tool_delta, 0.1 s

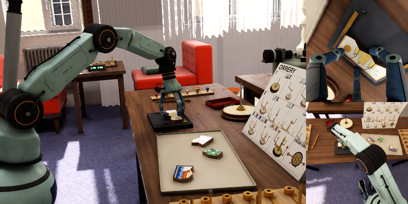R 71 437 1461, 12 97 -21, -30 23 93, 70, tips 0 -43 147, 38 21 148, -37 21 148. Base. Camera 1243, -2 25 97, 100 6 0

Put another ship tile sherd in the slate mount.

R500500500500500500501t500498500i502502499m498501499
